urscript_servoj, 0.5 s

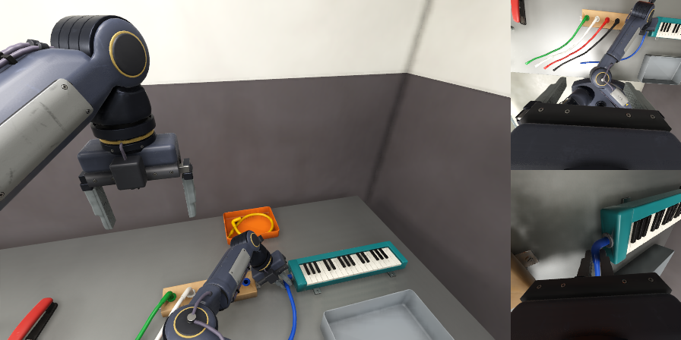R joints -46 105 -89 77 -131 -71 166, 515 -226 880, -17 -57 -80, 0 -82 58, 14. L joints -41 19 1 59 -17 115 37, 370 75 1376, 0 0 -100, 0 -100 0, 110. Torso joints 592. Base. Camera 61 -20 1629, 83 -19 -53, -22 -98 0
servoj([-0.7994, 1.8384, -1.5520, 1.3481, -2.2792, -1.2313, 2.8887]) # right
rq_move(223) # right
servoj([-0.7198, 0.3237, 0.0176, 1.0347, -0.2906, 2.0074, 0.6434]) # left
rq_move(0) # left
set_torso([0.592])
set_base([0.000, 0.000, 0.0000])

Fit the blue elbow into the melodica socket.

servoj([-0.7977, 1.8373, -1.5523, 1.3520, -2.2786, -1.2234, 2.8766]) # right
rq_move(200) # right
set_base([0.000, 0.000, -0.0001])
